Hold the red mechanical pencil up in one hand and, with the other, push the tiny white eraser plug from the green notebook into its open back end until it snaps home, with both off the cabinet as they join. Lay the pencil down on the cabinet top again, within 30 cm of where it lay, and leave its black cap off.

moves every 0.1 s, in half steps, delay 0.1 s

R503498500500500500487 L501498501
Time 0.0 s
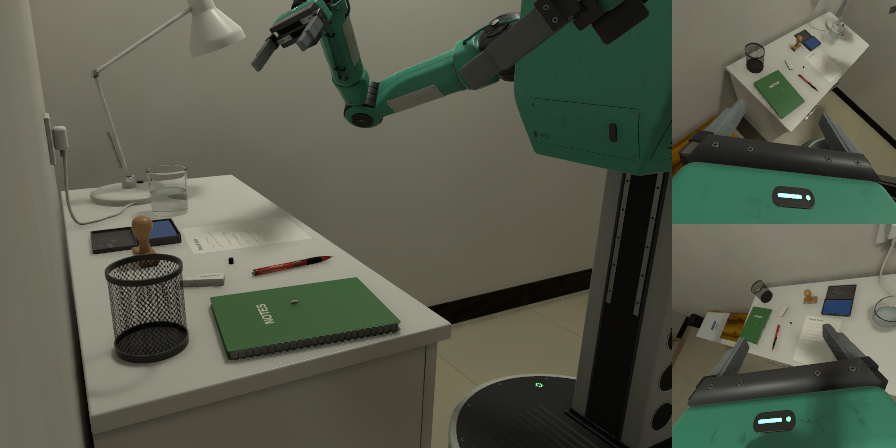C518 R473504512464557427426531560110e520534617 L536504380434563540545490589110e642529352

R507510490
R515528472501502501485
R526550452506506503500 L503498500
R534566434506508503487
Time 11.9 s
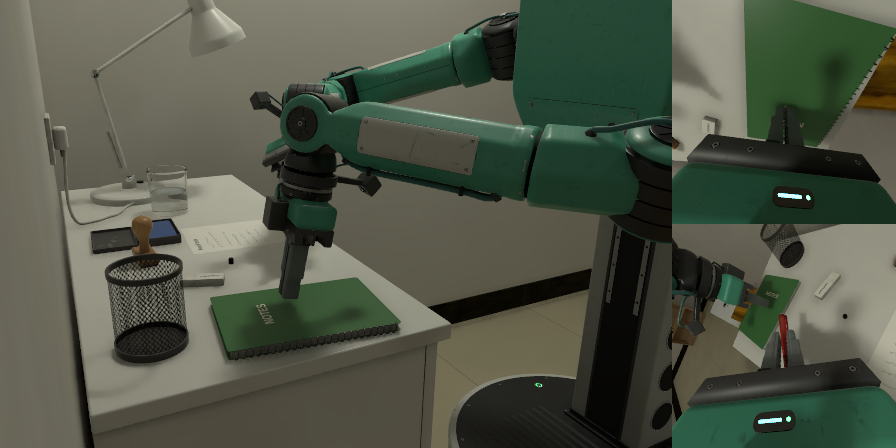C518 R482556458489559420420542542010e504528593 L487575412482598495537502407003e582528380

R510498491500500500497 L500462500524472532500
R522500483500500500497 L500468500527472532500
R532502473500500500497 L500472500528472531500
R538502465 L501474501528472531500
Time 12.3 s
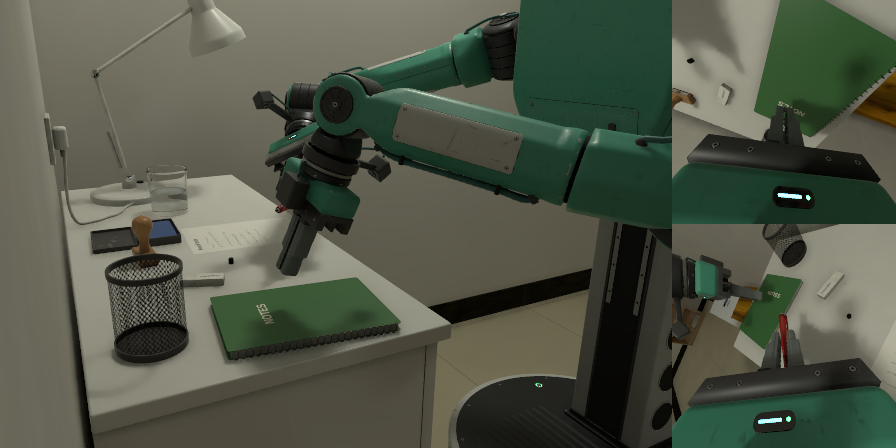C518 R484556456489559420420542542010e503528591 L486567412461592504551525418003e591532374

R538502462 L503478503530474530500
R539502459e492512459 L504482504534476528500e548550494
R536502459e492510456 L504484507536478527500
R532502457e493514454 L505486509537478528500
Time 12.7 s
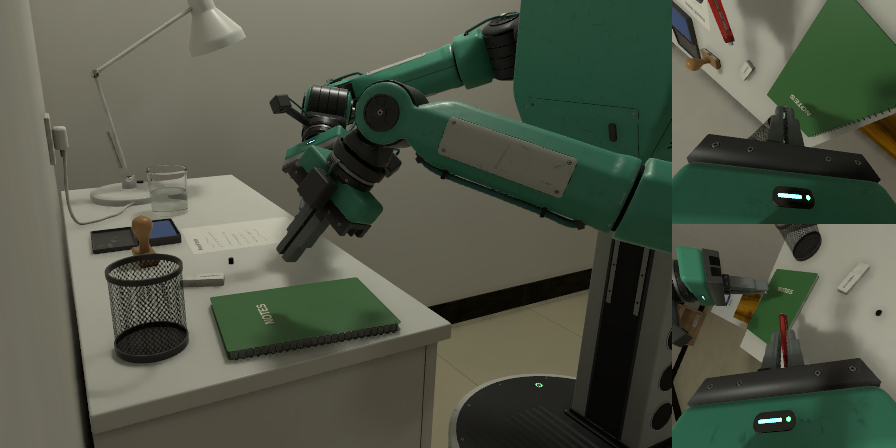C518 R492557448489559420420542542010e502531584 L486562413440579513557554439003e601541370

R526502454e494514449 L507488513537480528500
R522500453500500500497e494510449 L508490514537482526500
R510498461500500500497 L509490516528488518500
R500500476500502500497 L509494516518494511500
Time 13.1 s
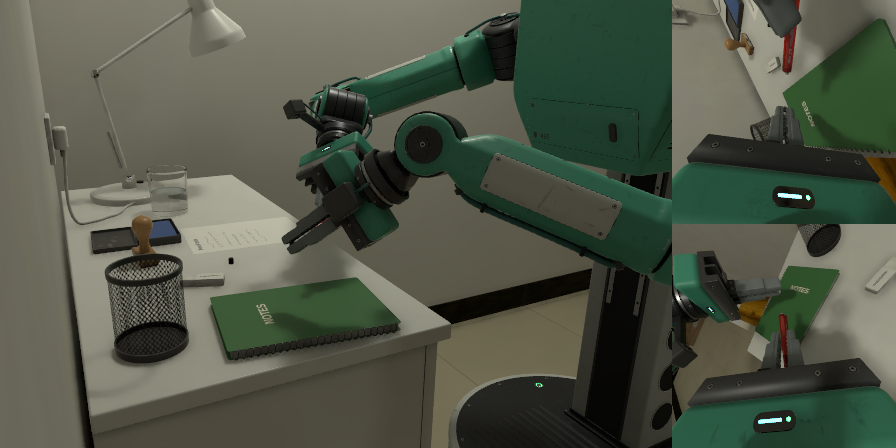C518 R497558437489560420420542542010e500534573 L487560415423560522551579466003e612552371

R499500490499502501497
R500498497499500501497 L503498506503498503500
R501496501500500500497
R501498501500500500497 L501498501
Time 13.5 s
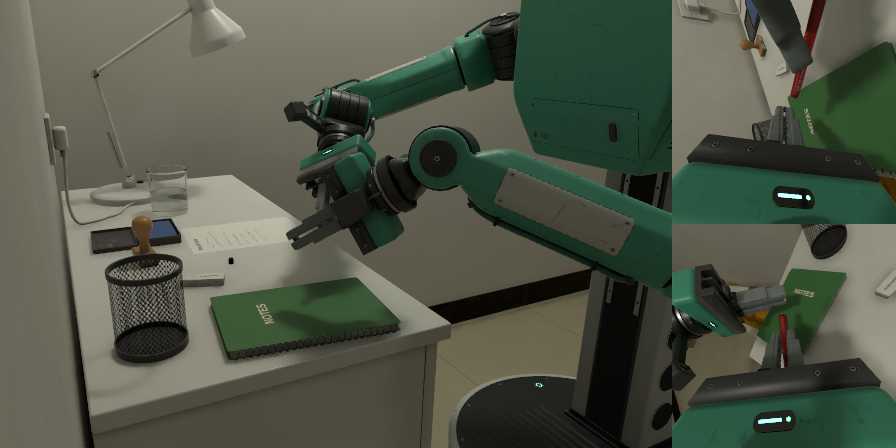C518 R497558434489559420420542543010e500535570 L488559417419554524548584474003e615556372

R501498501500500500497
R501498501500500500497
R501498501500500500497
R503498500500500500497
R503498500500500500497
R501498501500500500497
R501498501500500500497
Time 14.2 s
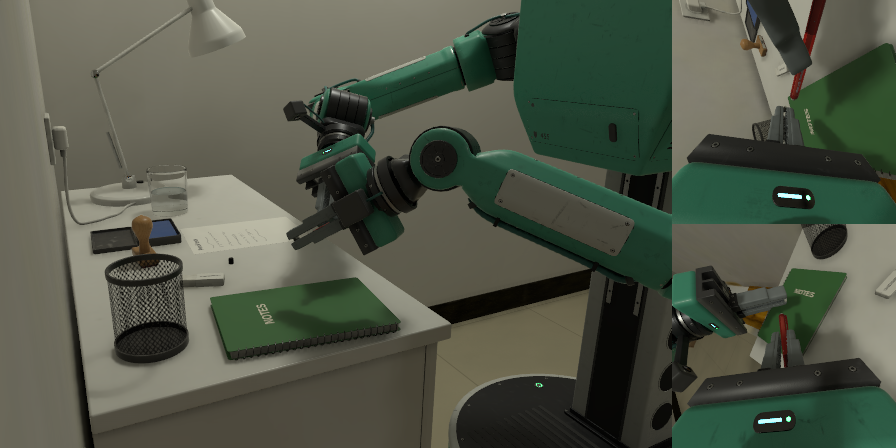C518 R497558434489560420420542543010e500535570 L488559417419553524548584474003e615556372

R500498503500500500497 L501498501
R500498503500500500497 L500498503
R500498503500500500497
R501498501499500501497
R503498500499500501497
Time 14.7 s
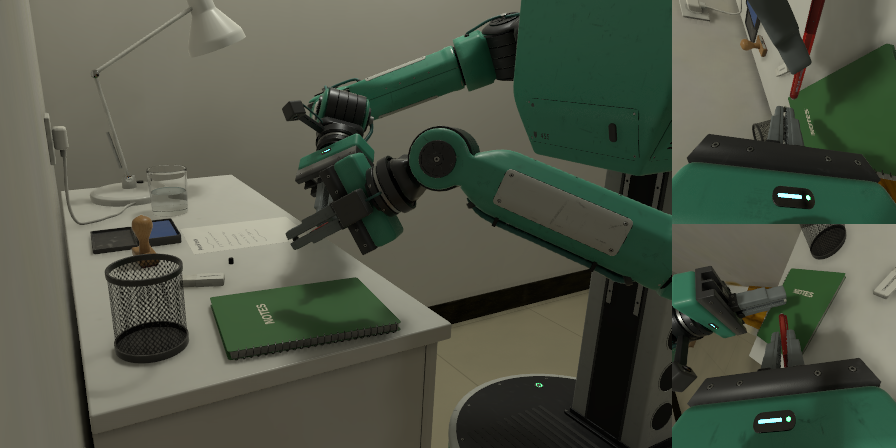C518 R497558434489560420420542543010e500535570 L488559417419553524548584474003e615556373

R503498500500500500497
R501498501500500500497 L508498503
R501498501500500500497 L522500507
R501498501500500500497 L525500507
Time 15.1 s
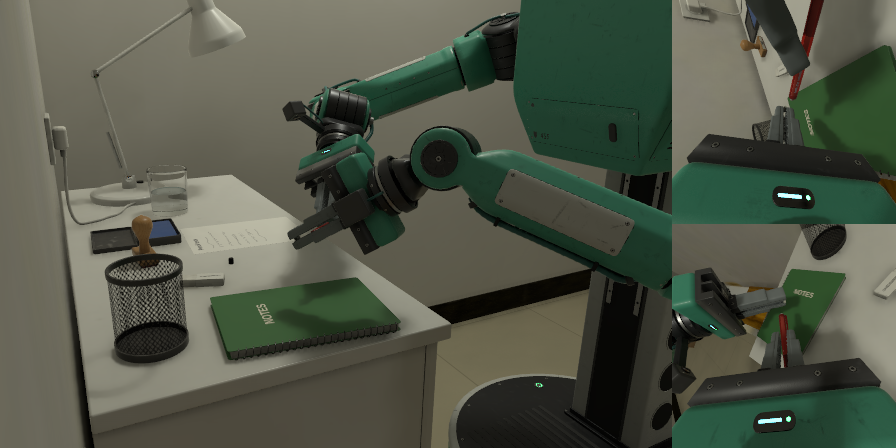C518 R497558434489559420420542543010e500535570 L489559418419553524548584474003e615556372

R503498500500500500497 L517498509
R501498501500500500497 L507498507
R501498501500500500497
R501498501500500500497
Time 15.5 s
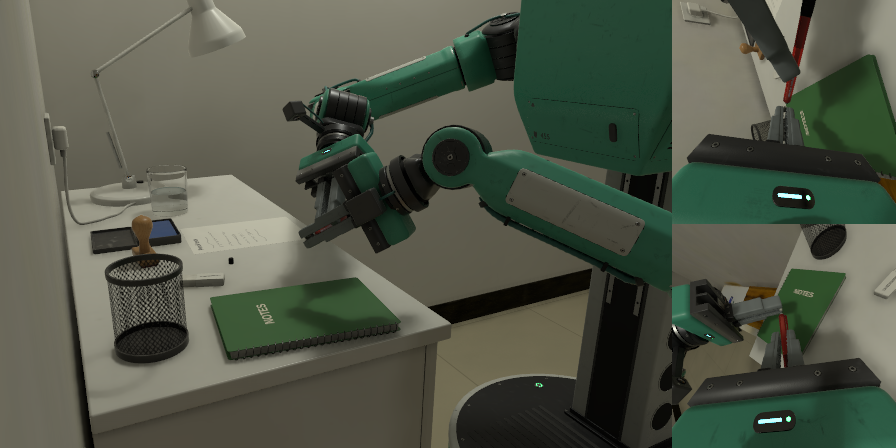C518 R497558434489559420420542543010e500535570 L492559419419553524548584474003e618557372

R503498500500500500497
R503498500500500500497
R501498501500500500497 L503500503503506497500
R501498501500500500497 L503500506506514495500
R501498501500500500497 L503498506510518493500
R501498501500500500497 L503498506512518495500
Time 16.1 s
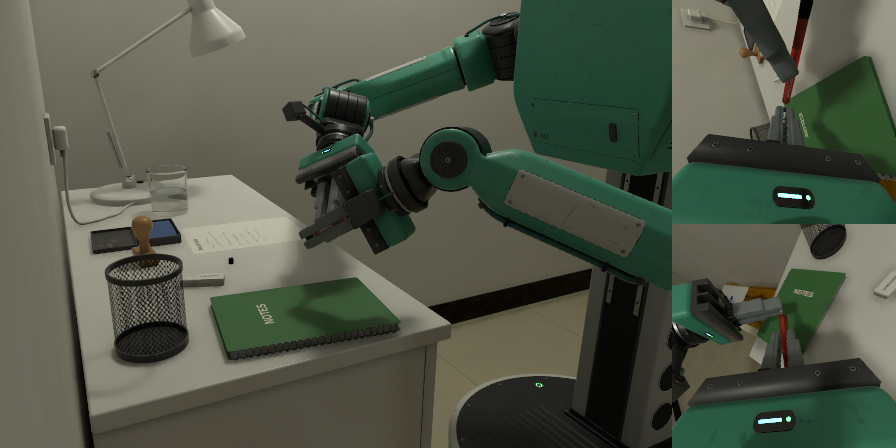C518 R497558434489559420420543543010e500535570 L492560420421554529548584474003e617555371

R501498501500500500497 L503498506509514498500
R501498501500500500497
R503498500500500500497 L501498504500502500500
R503498500499500501497 L501500504
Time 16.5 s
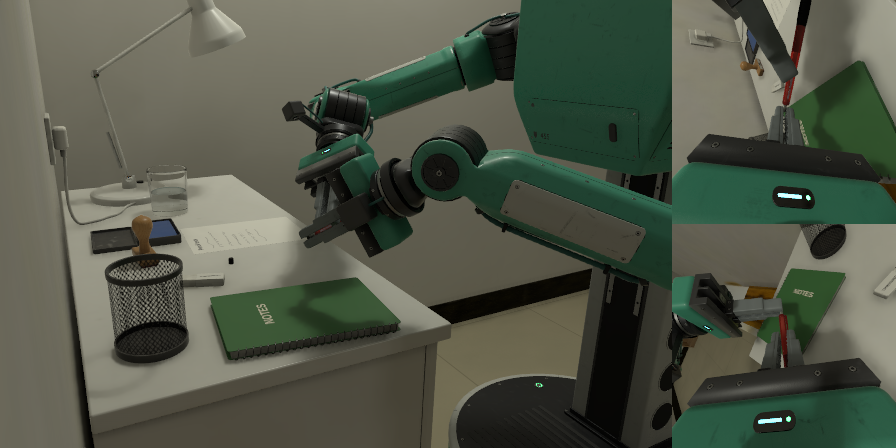C518 R497558434489560420420543543010e500535570 L492559421426554539548584475003e617553370

R501498501499500501497 L500500503497496500500
L503498503494488503500
L504498502491482505500
L507496502488480508500
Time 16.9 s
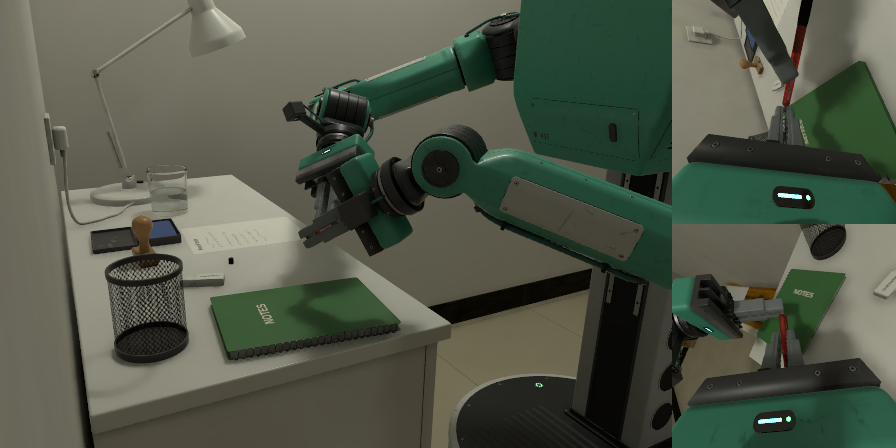C518 R497558434489559420420542543010e500535570 L492560421424555535548584474003e617554370

L506496503491486505500
R500498500500500500500 L503496503497494503500
hold
R501500499500500500497 L503498503500500500500
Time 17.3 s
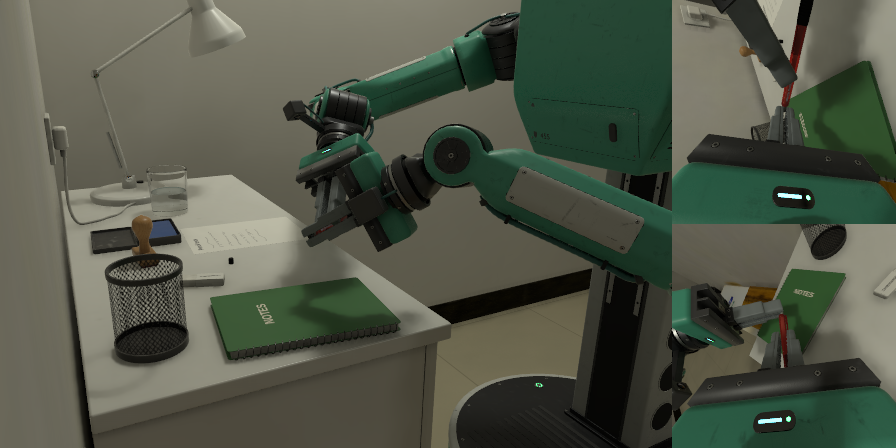C518 R497558434489559420420542543010e500535570 L493559421419553524548584474003e618556372

R503500500500500500497
R503498500500500500497
R501498499500500500497
R501498499500500500497
R500500500500500500497
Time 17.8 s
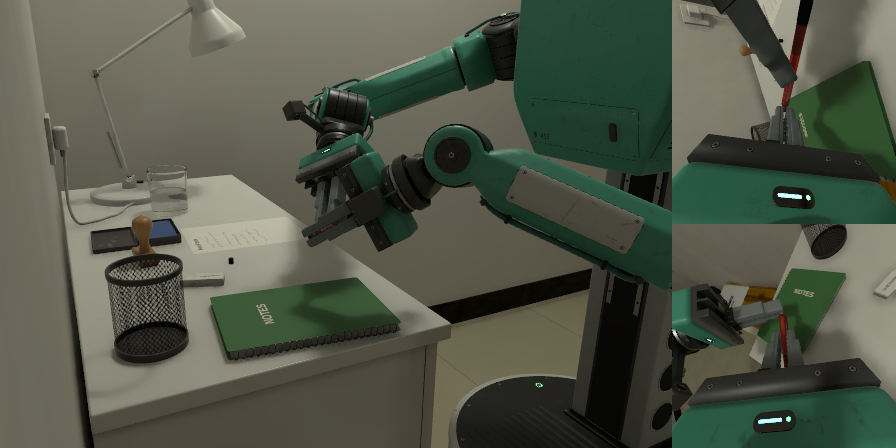C518 R497558434489559420420542542010e500535570 L493559421419554523548584474003e618556372

R500500500500500500497
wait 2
R501498499500502500497 L504496504
R501498499500502500497
hold
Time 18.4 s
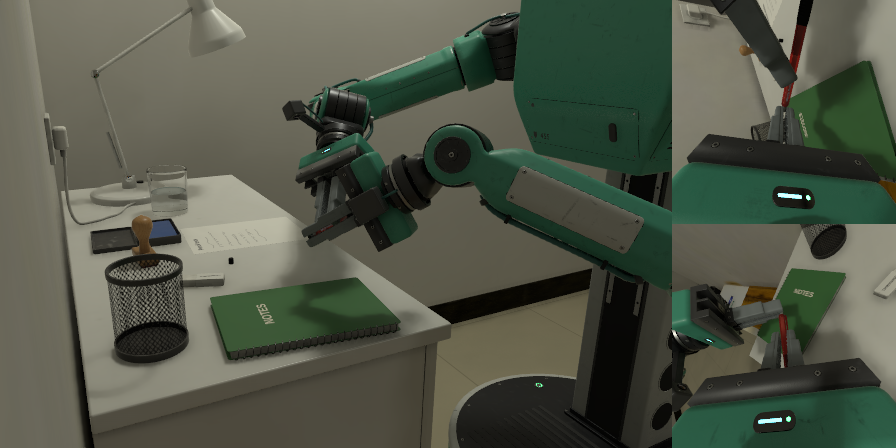C518 R497558434489560420420543543010e500535570 L493559421419554523548584474003e618556372

L503498506
R500500500500500500497
R500500500499500501497
R501500499499500501497
hold
L501498501
L497496494
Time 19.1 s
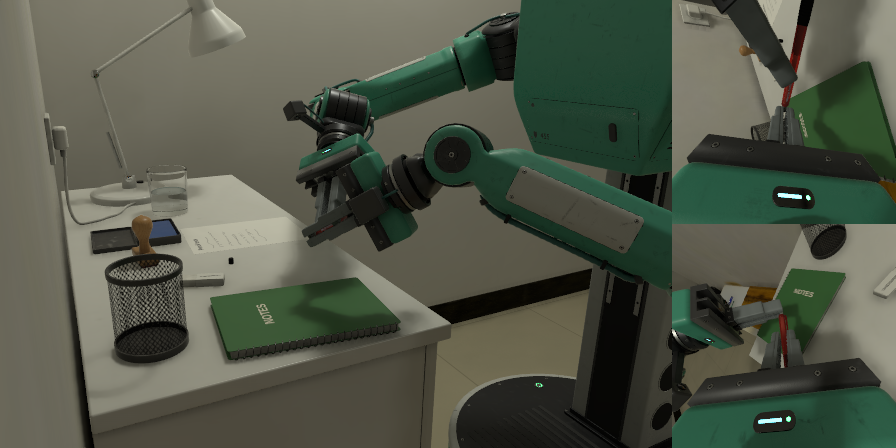C518 R497558434489559420420542543010e500535571 L493559421419554523548584474003e618557372

R501498499500500500497 L496496493
R500498500500500500497 L497498494
R501498501500500500497
R501498501500500500497
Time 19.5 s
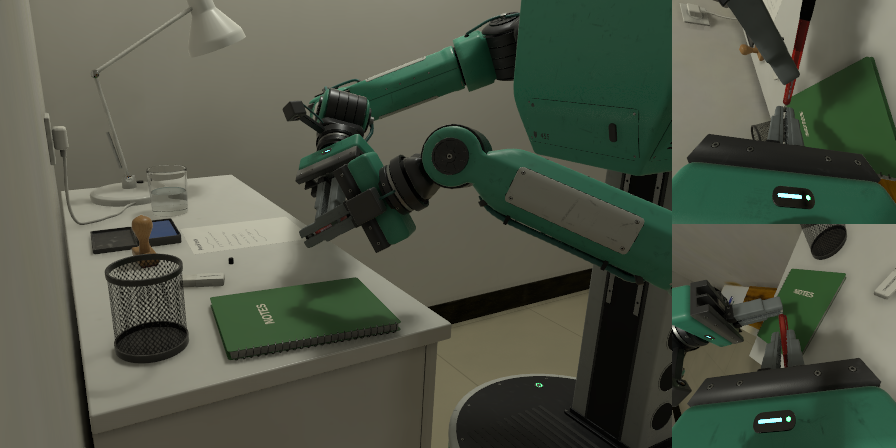C518 R497558434489559420420542543010e500535570 L492559420419554524548584474003e617556372

R501498501500500500497
R501498501500500500497 L503498503501506499500
R503498500500500500497 L504498504507514496500
R503498500500500500497 L501498504510518493500
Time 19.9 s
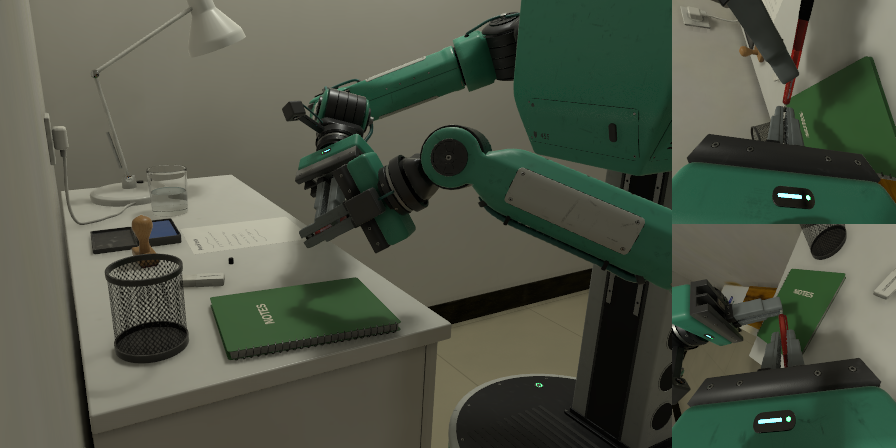C518 R497558434489559420420542543010e500535570 L492559420420554527548584474003e617555371

R501498501500500500497 L501500504510518493500
R501498501500500500497 L503500506507514496500
R501498501500500500497 L504498504504508499500
R503498500500500500497 L503498503
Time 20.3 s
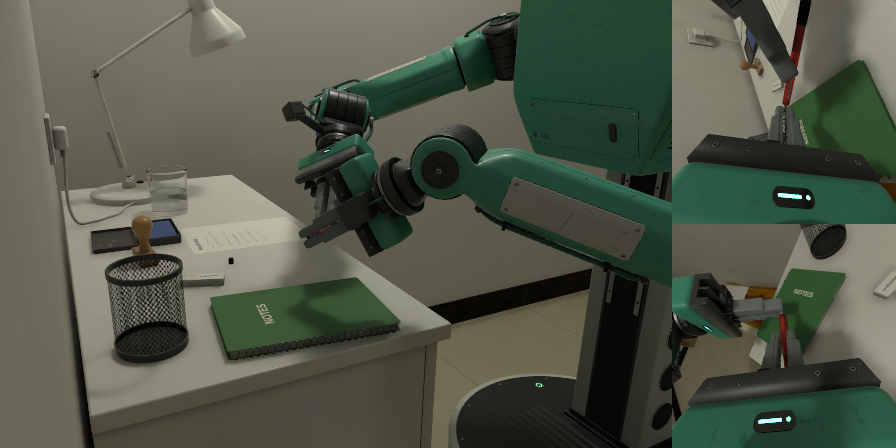C518 R497558434489559420420542543010e500535570 L492559421426554539548584474003e617552369

R501498501500500500497 L500498503
R501498501500500500497 L501500504496494501500
L503498503493486504500
L506496503491482505500
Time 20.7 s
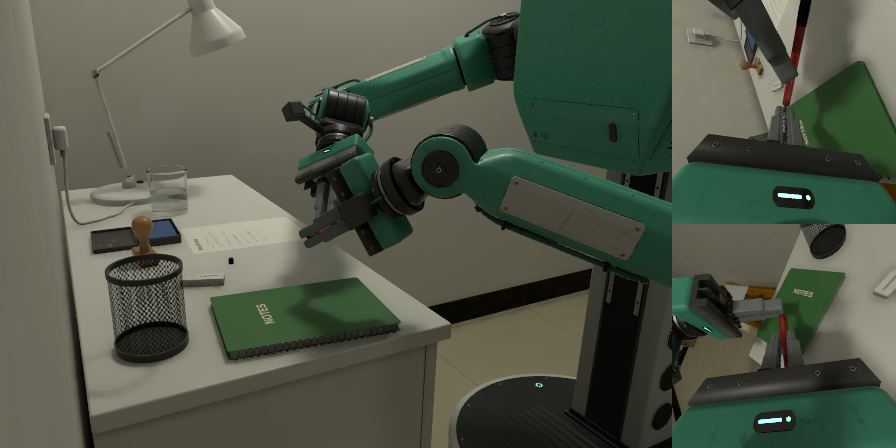C518 R497558434489560421420542543010e500535570 L492560421425555536548584474003e617552369

L506496503490482507500
L504496502491486505500
hold
hold
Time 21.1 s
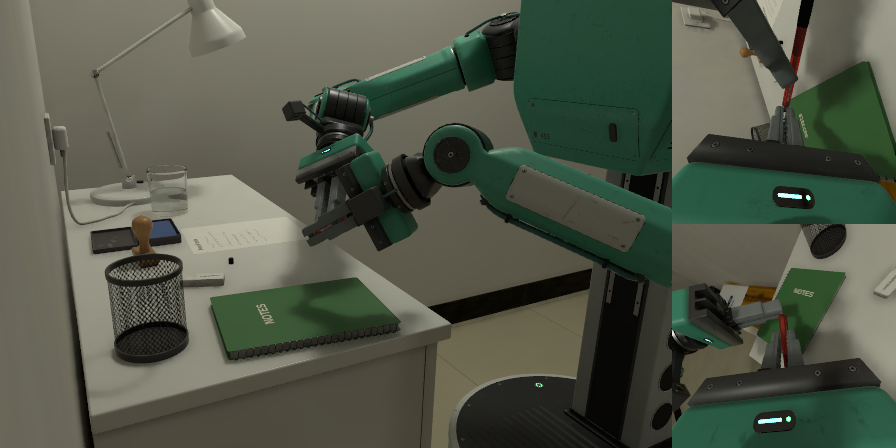C518 R497558434489560421420542543010e500535570 L493559421419554524548584474003e618555371

R503498500499500501497 L501498501500500500500
R503498500499500501497
R501498501500500500500
hold
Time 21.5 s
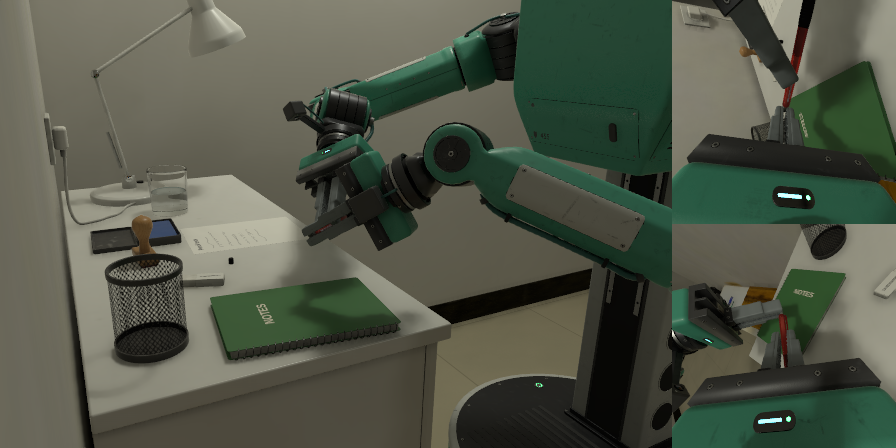C518 R497558434489559420420542543010e501535570 L493559421419554524548584474003e618555371

R501498501500500500497
R503498500500500500497
R503498500500500500497
L501498501500500500510
R501498501500500500497 L501498501500500500508
R501498501500500500497
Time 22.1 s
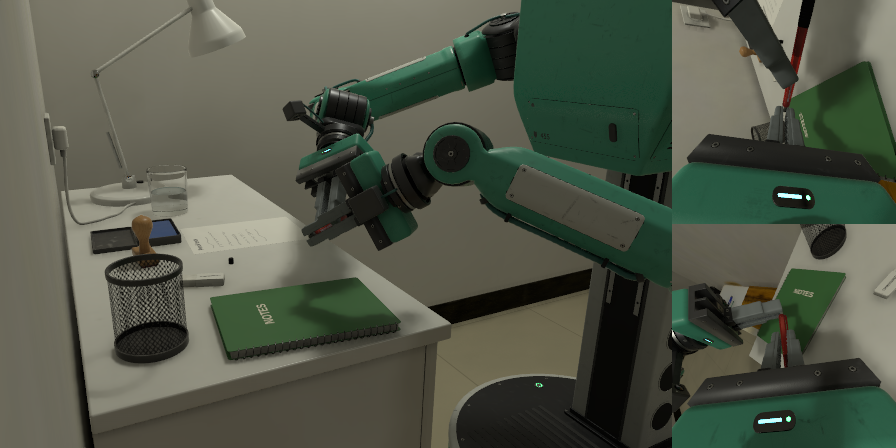C518 R497558434489560420420542543010e500535570 L493559421419554524548584474012e617555371

R500498500500500500497
R500498500500500500497
R503498500500500500497 L500500497501504499500
R504498502499500501497 L497500494506510497500
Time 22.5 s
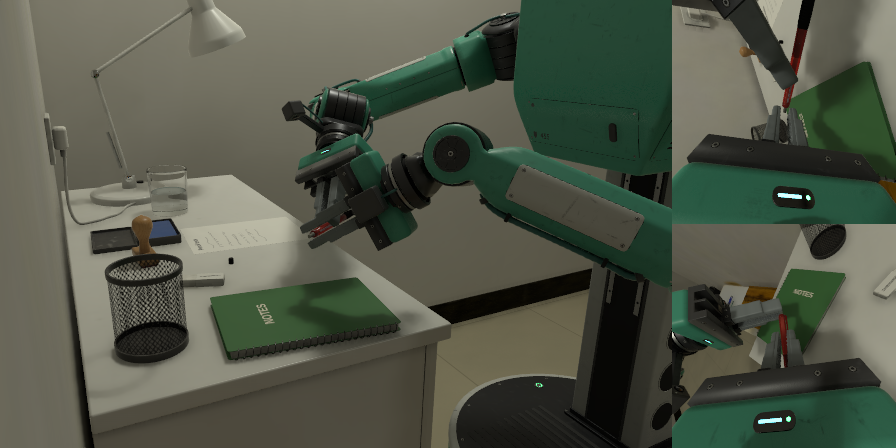C518 R497558434489560421420542543010e500535570 L493559421419554524548584474011e617555371

R501498501499500501497 L492502491512518495500
R501498501500500500497 L488502490513524493500
R501498501500500500497 L492500494509516495500
R501498501500500500497 L500498500503506497489
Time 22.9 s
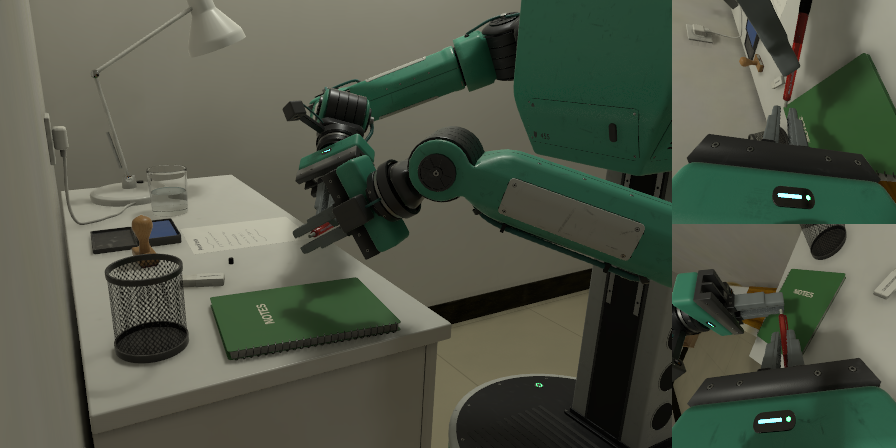C518 R497558434489559420420542543010e501535570 L491560419425554539548584474011e616551369

R501498501500500500497
R501498501500500500497 L503496503
R503498500500500500497 L503498503
R501498501500500500497
R501498501500500500497
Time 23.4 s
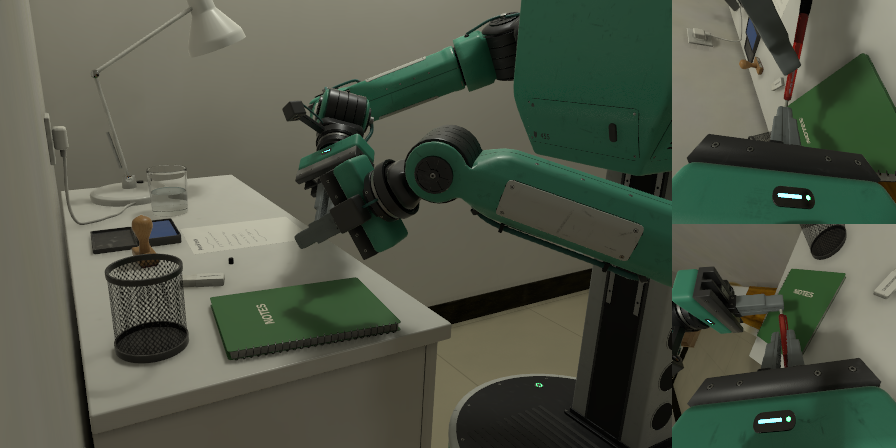C518 R497558434489559420420542543010e501535570 L491560419426555540548584474000e616551368

R501498501500500500497
R503498500500500500497
R503498500500500500497 L504498504
R501498501500500500497 L504498507
R501498501500500500497 L504498507
R501498501500500500497 L504498507
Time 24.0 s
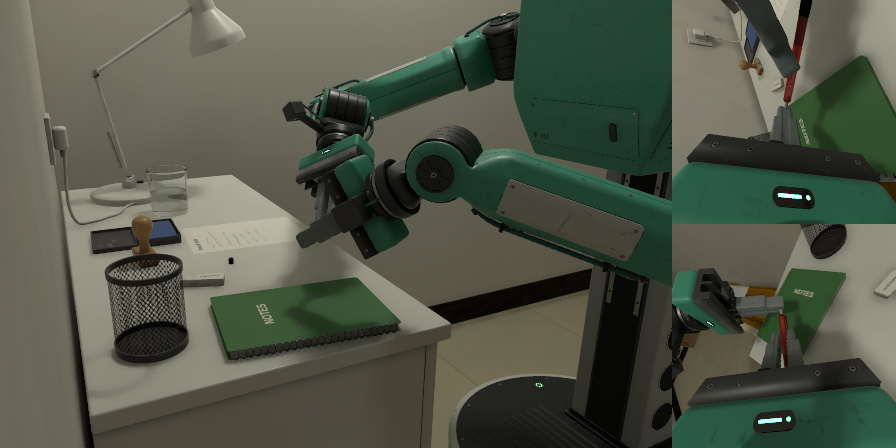C518 R497558434489560420420542543010e501535570 L491560420426555540548584474000e616551368

R501498501500500500497 L505498509
R501498501499500501497 L507498510
R500498500499500501497
hold
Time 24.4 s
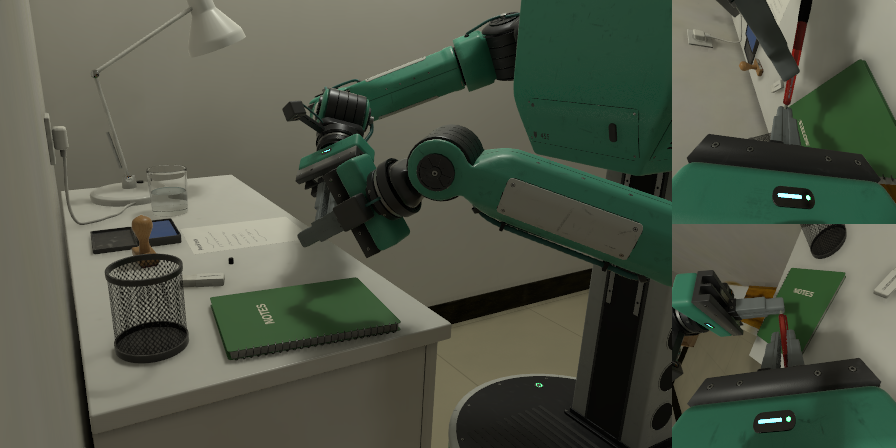C518 R497558434489559420420542543010e501535570 L492560421426555540548584474000e616551369

hold
L499498499
R499498499 L496498490
R491504508504506504497 L498492474
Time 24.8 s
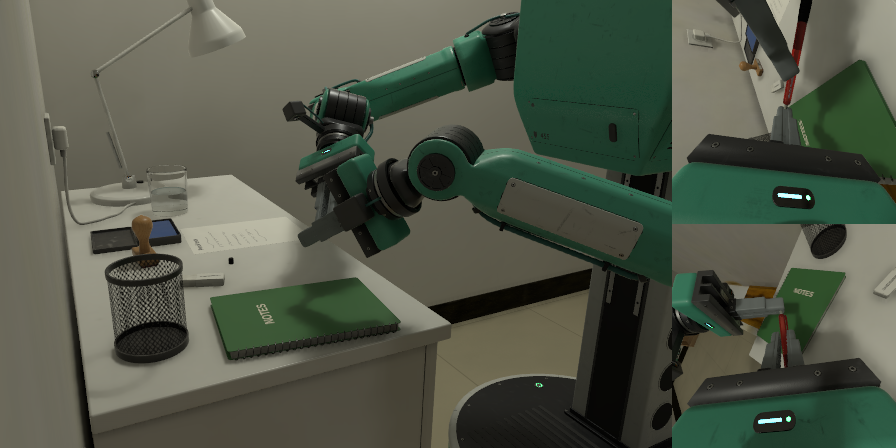C518 R497558434489559420420542543010e501535570 L491560421426555540548584474000e616551369

R479510519507512507497 L506486462500500500540
R469516528511518512500e501500507 L519472453500500500540
R462522535515524513500e500498506 L531460448500500500540
R460524534516526515500e500502500 L540450455500500500523
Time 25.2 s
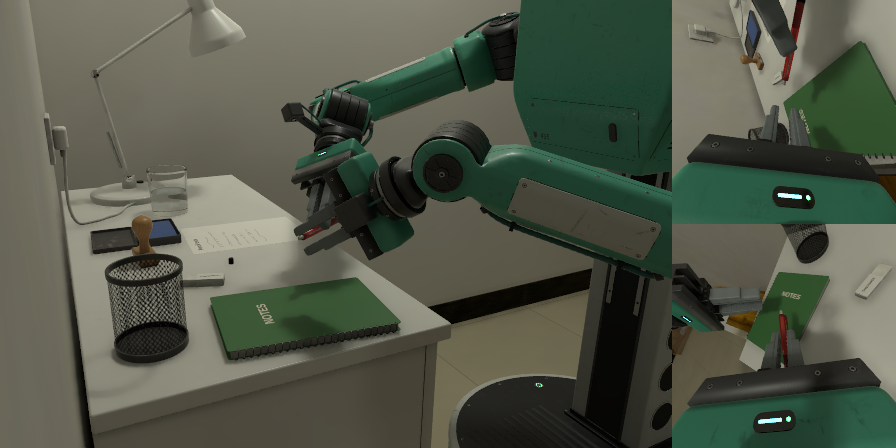C518 R492561438479562425422536551010e501535571 L493557413426555540548584474027e619548366

R463526531515526516500e503510494 L545448467
R468528530515526516500e503512489 L539456480
R472528529514526515500 L529470493
R475528523514526515500 L514484498
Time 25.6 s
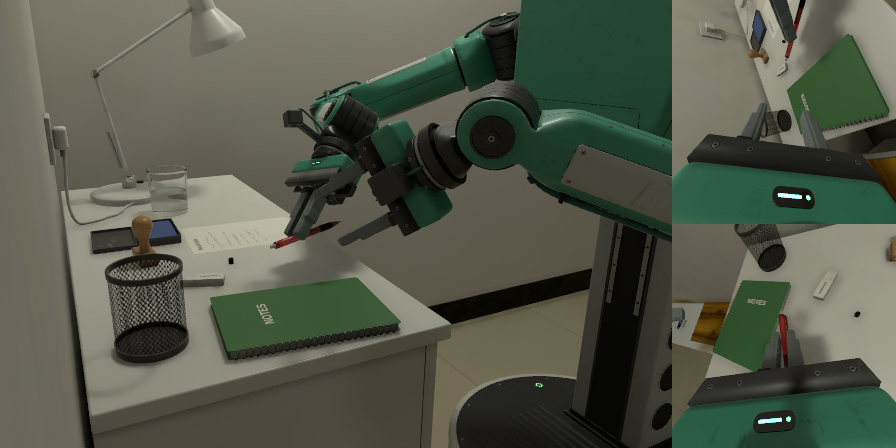C518 R484566445458567438430521569010e501537571 L502547405426555540548584474050e627542360

R478528520515526516500
R482530519515526516500 L501498501
R485530516514524515500
R491532511508514509500
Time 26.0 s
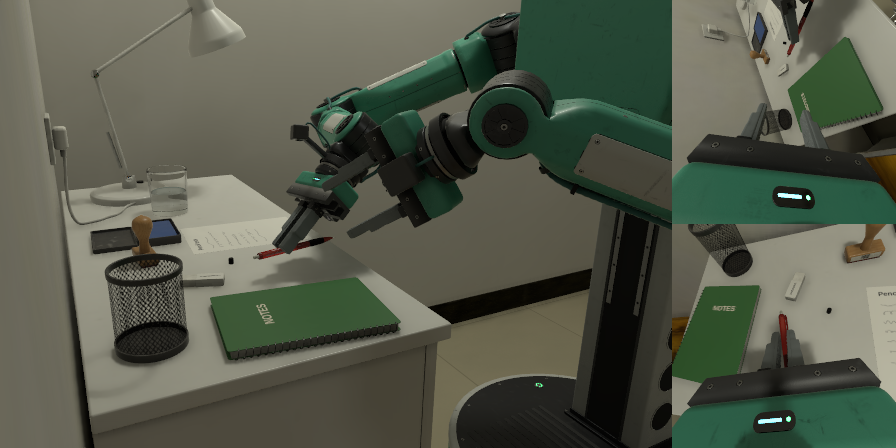C518 R479573449440566455444505582010e502540566 L503545405426555540548584474050e628541359

R497530506
R500524506
R501516504500500500500 L501498501
R501508501
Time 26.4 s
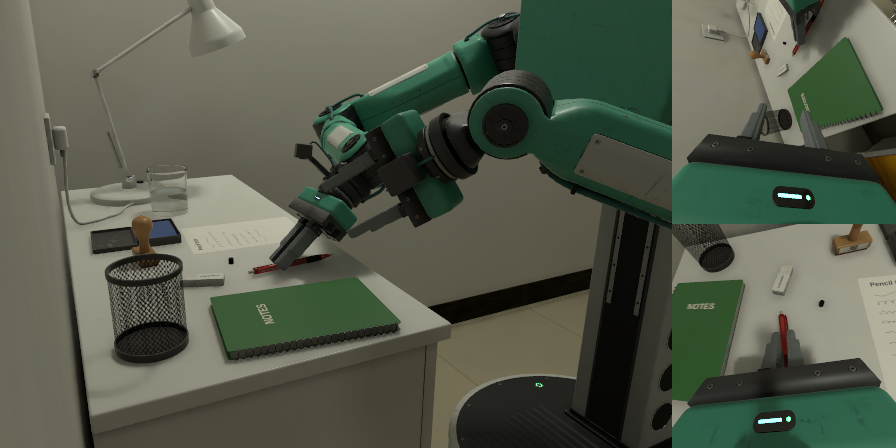C518 R477580450435565461449500586010e504544564 L503545405426555540548584474050e628541359

R501508501
hold
hold
R501508501501500499512
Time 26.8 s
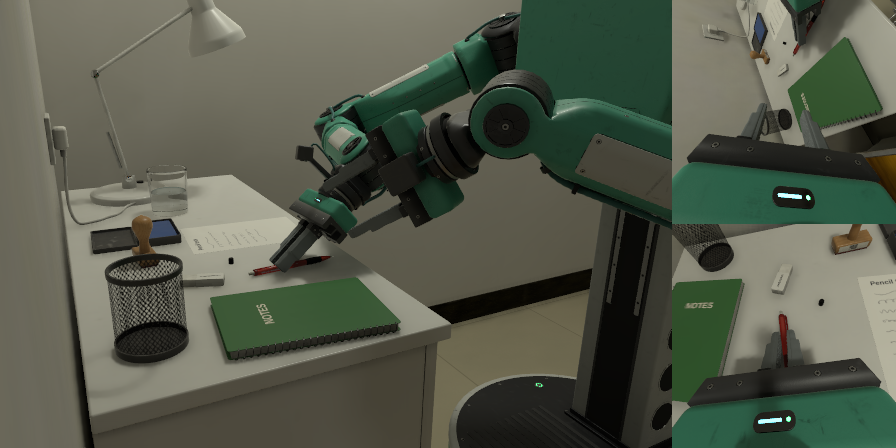C518 R477580450434565461449500586010e504544564 L503545405426555540548584474050e628541359

hold
hold
hold
R500496506500500497519
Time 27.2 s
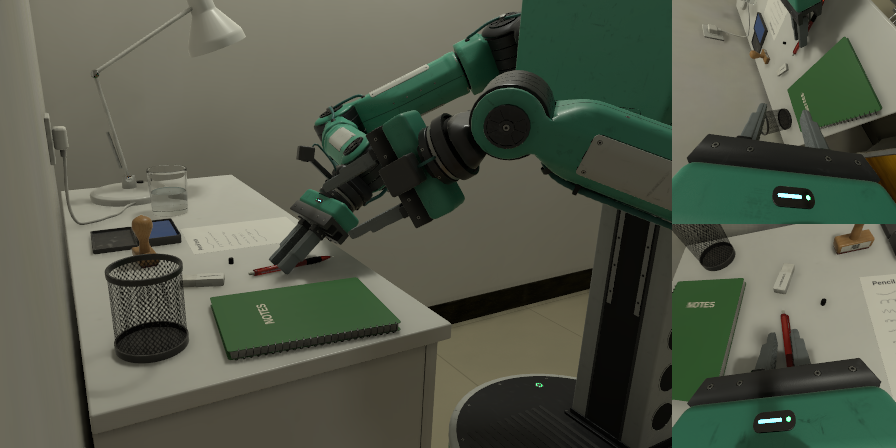C518 R478580450434565461449500586021e504544564 L504545404426555540548584474050e629542359

R502476509e491482502 L500498503
R514448515
R532426520
R539428521
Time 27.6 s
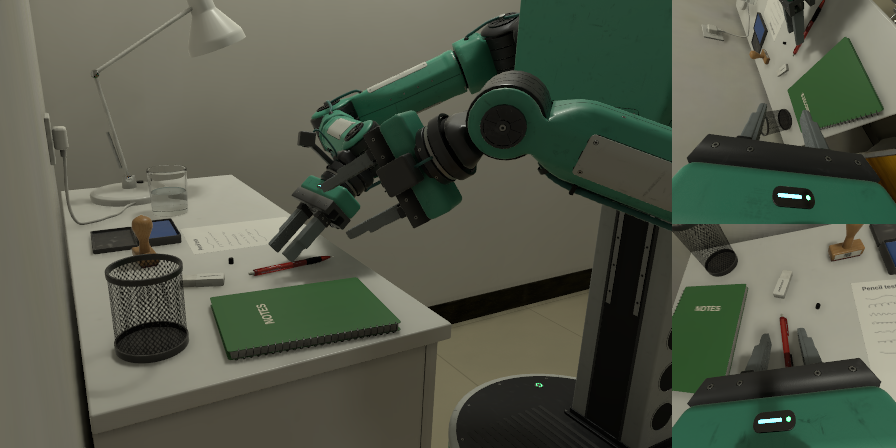C518 R480573452435566461449500586040e502541565 L503545405427555540548584474050e628542359

R532446520 L501498501
R521470514
R508488506
hold
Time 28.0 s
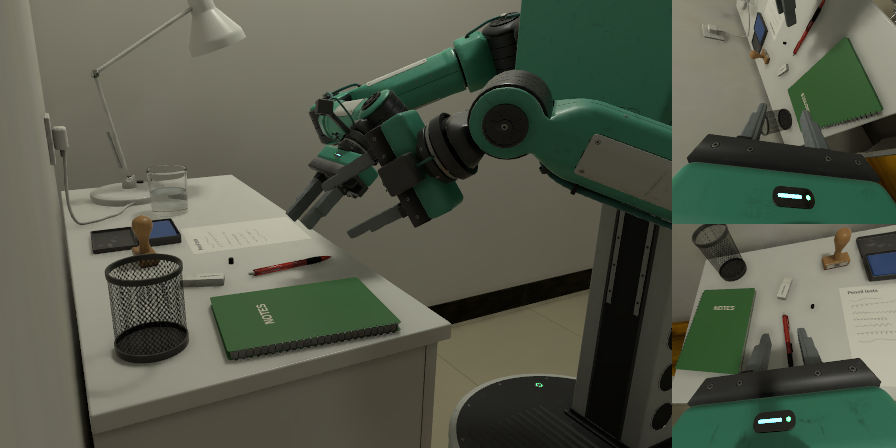C518 R485563455435566461449500586040e501538567 L503545405426555540548584474050e628542359

hold
hold
L503498503
hold
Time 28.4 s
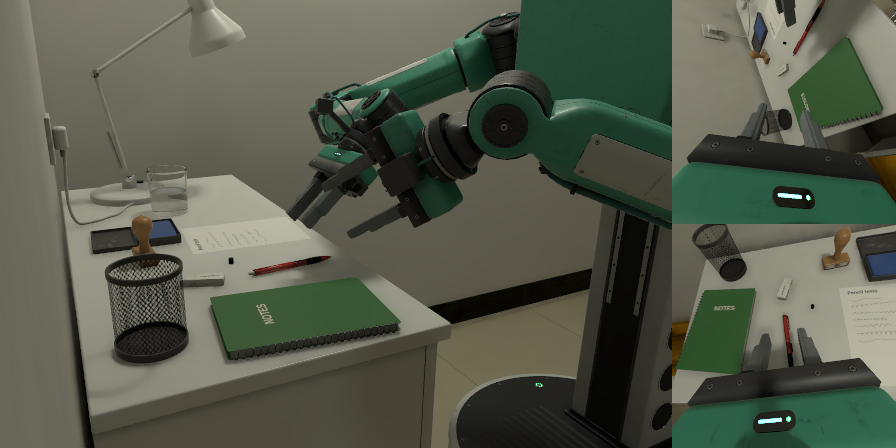C518 R485563455435566461449500586040e501537567 L503545405426555540548584474050e628542359

hold
hold
hold
hold
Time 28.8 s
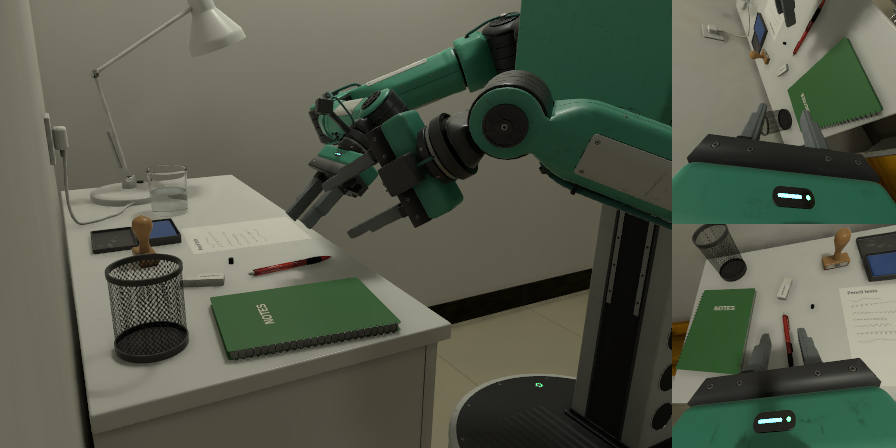C518 R485563455435566461449500586040e501537567 L503545405426555540548584474050e628542359

done
